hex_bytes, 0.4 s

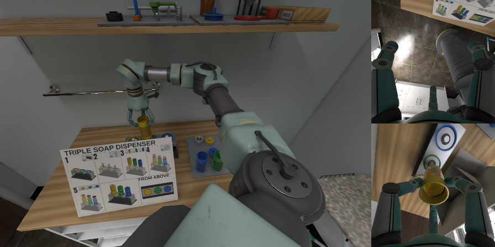R -201 441 511, 0 100 -1, 12 -1 -99, 48, tips 0 -31 145, 29 17 146, -27 16 145. L -399 210 68, 0 100 0, 65 0 76, 142, tips 0 82 147, 71 -41 147, -71 -41 147. Base. Head -50 41. Camera 693, 0 66 75, 100 0 0

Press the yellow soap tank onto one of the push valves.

5557A087F800800800C3A8008008008008008008008008008007F5800800800800000800800800800800800800800800800800800800800
